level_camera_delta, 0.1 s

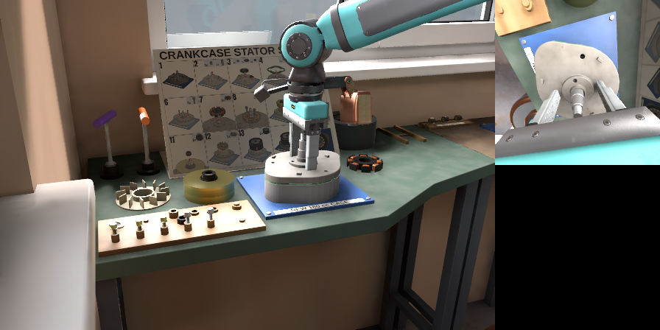R 110 319 863, 0 100 0, -30 0 95, 70. Base. Camera 396, 0 36 93, 100 1 0

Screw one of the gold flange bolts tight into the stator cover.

R499473500500499500500 B500500500
